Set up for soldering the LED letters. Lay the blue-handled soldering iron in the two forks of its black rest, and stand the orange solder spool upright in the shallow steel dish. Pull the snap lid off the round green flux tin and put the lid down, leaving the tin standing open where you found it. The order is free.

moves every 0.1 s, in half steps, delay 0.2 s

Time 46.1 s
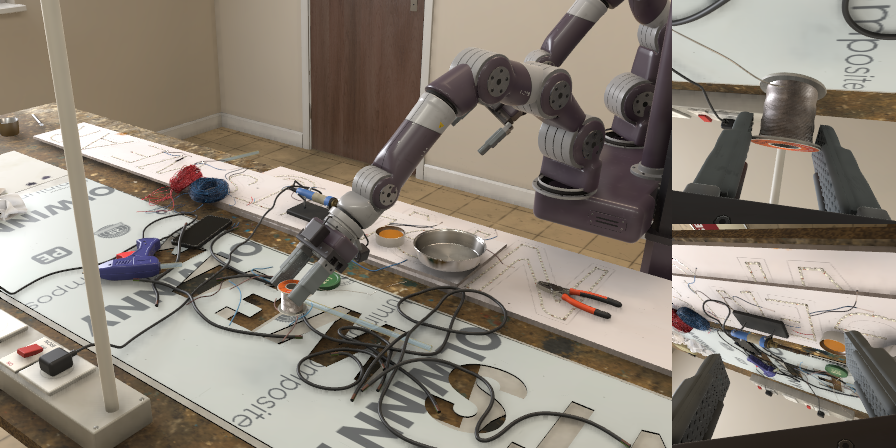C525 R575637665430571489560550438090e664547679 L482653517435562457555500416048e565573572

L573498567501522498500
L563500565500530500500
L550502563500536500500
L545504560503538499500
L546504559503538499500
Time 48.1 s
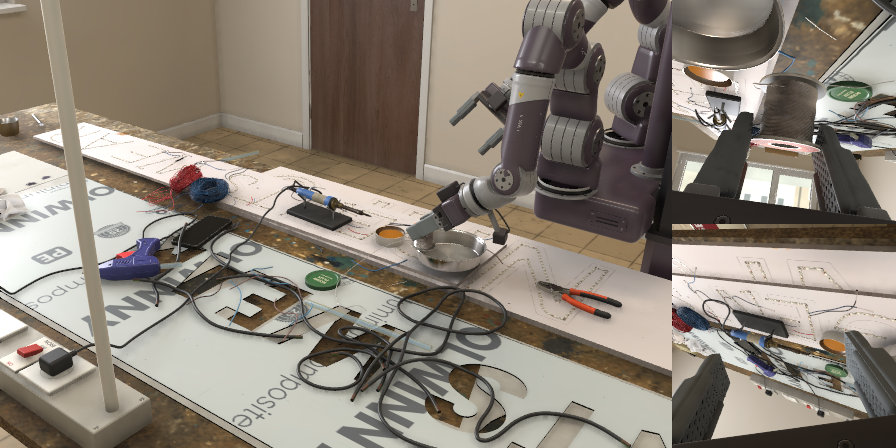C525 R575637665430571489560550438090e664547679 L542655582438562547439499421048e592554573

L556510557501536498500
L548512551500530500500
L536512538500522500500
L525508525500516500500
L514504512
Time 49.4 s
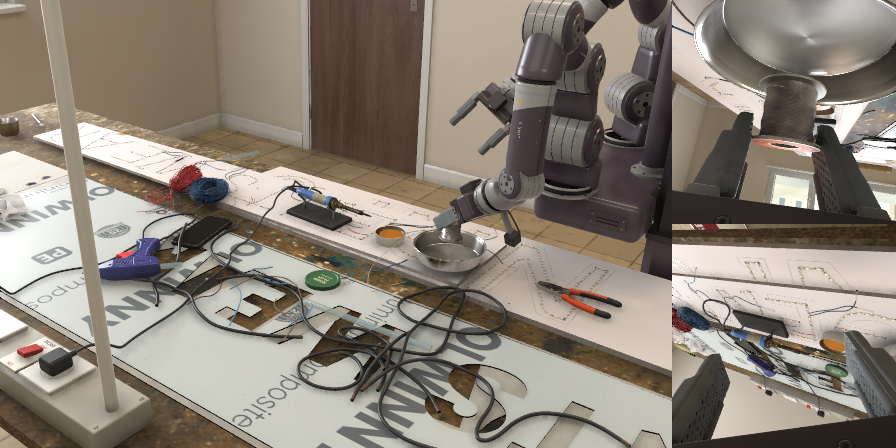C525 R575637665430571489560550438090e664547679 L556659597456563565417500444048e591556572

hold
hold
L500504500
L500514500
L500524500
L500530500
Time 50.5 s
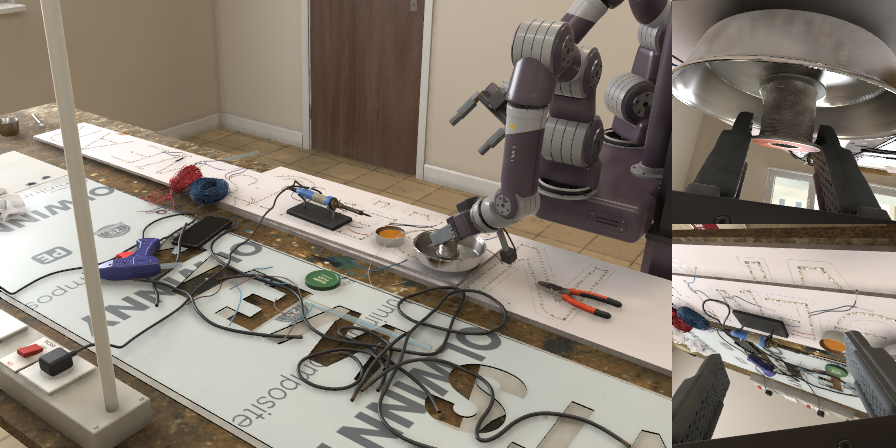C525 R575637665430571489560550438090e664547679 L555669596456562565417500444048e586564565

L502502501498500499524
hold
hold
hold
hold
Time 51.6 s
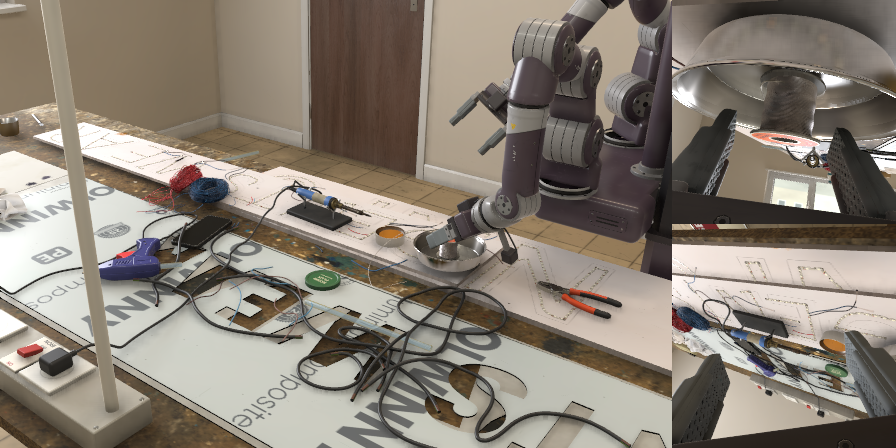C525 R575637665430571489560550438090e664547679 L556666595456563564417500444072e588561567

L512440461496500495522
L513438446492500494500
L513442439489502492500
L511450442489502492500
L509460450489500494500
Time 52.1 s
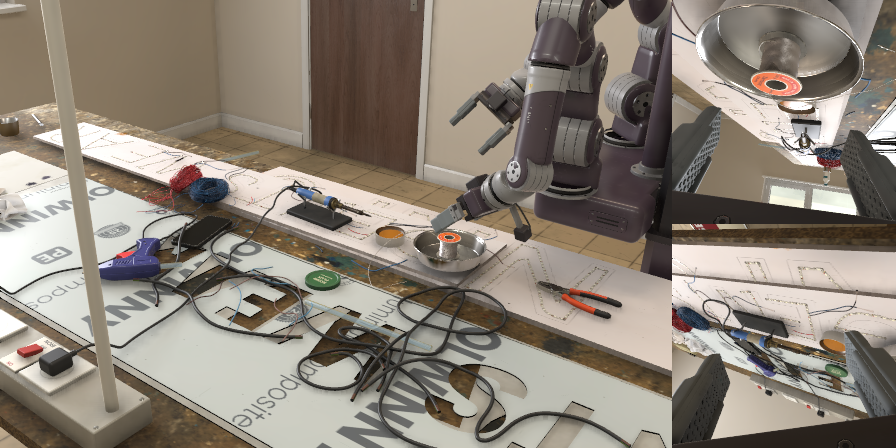C525 R575637665430571489560550438090e664547679 L559651583459569560417500444094e598549575

L506472464493500496500
L502480479496500495500
L502490492
hold
hold
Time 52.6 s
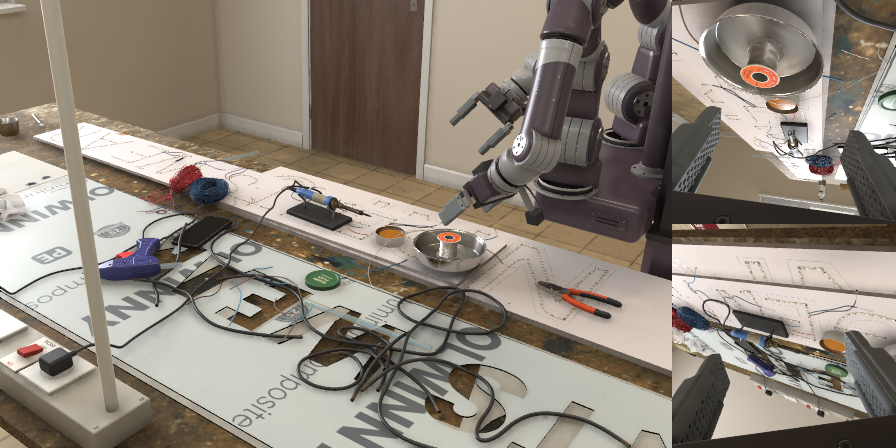C525 R575637665430571489560550438090e664547679 L560644575463574556417500444094e602546578

hold
hold
hold
hold
hold
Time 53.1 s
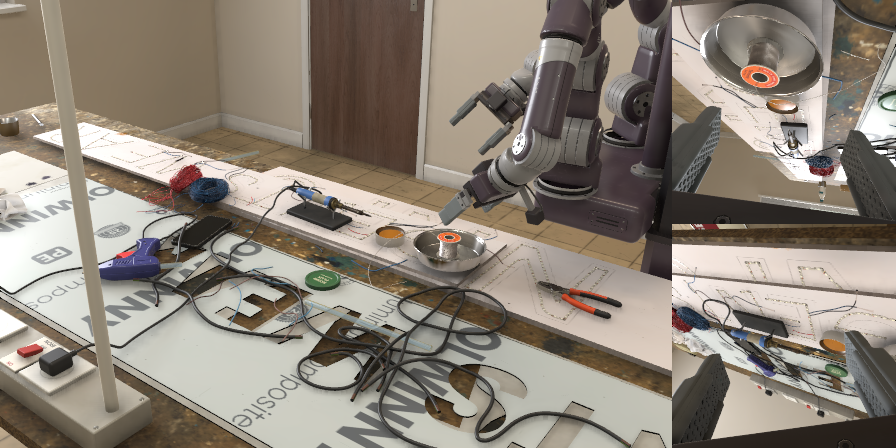C525 R575637665430571489560550438090e664547679 L560644575463574556417500444094e602546578

hold
hold
hold
hold
hold
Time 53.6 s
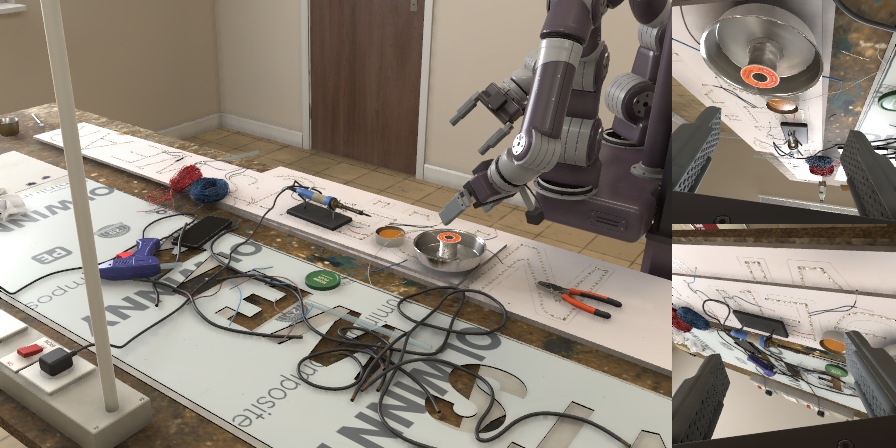C525 R575637665430571489560550438090e664547679 L560644575463574556417500444094e602546578

done
